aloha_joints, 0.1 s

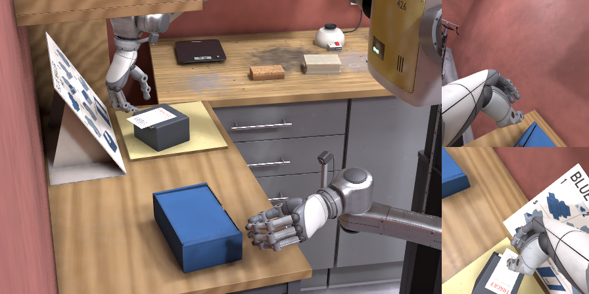R joints 65 59 -65 93 80 -78 26, 661 -309 164, -45 -18 -87, 82 31 -49, 31, tips 15 28 134, 25 75 135, 6 76 135, -12 76 131. L joints -9 31 -36 117 -62 -59 160, 531 256 126, 91 -31 -26, -35 -93 -14, 27, tips 15 -29 134, 25 -73 135, 7 -73 135, -11 -73 131. Torso joints 862. Base. Camera 896 1332 911, -23 -85 -47, -96 27 -1
[-0.150, 0.545, -0.629, 2.035, -1.085, -1.031, 2.791, 0.26, 0.015, -0.029, 0.134, 0.025, -0.073, 0.135, 0.007, -0.073, 0.135, -0.011, -0.073, 0.131, 1.137, 1.034, -1.141, 1.632, 1.401, -1.369, 0.452, 0.30, 0.015, 0.028, 0.134, 0.025, 0.075, 0.135, 0.006, 0.076, 0.135, -0.012, 0.076, 0.131, 0.862, 0.000, 0.000, 0.000]

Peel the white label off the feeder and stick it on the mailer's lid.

[-0.151, 0.545, -0.629, 2.035, -1.086, -1.030, 2.793, 0.26, 0.015, -0.030, 0.134, 0.025, -0.072, 0.135, 0.007, -0.073, 0.135, -0.011, -0.073, 0.131, 1.165, 0.992, -1.181, 1.456, 1.463, -1.397, 0.297, 0.30, 0.014, 0.027, 0.134, 0.025, 0.074, 0.135, 0.006, 0.075, 0.135, -0.012, 0.076, 0.131, 0.862, 0.000, 0.000, 0.000]
